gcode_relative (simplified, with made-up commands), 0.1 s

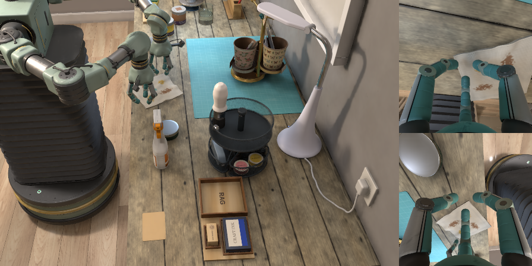R 483 -289 104, 0 0 -100, -75 66 0, 31, tips 0 -23 146, 21 12 147, -20 12 147. L 557 -24 45, 0 0 -100, 64 -77 0, 31, tips 0 24 146, 21 -12 147, -21 -12 147. Base. Camera 578 -1495 1065, 7 72 -69, 100 -9 0

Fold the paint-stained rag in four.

T1 G91 G1 X15.3 Y17.2 Z-6.0 A0.0 B0.1 C2.5 S31.4
T2 G91 G1 X0.0 Y0.0 Z0.0 A0.0 B0.0 C0.0 S31.6
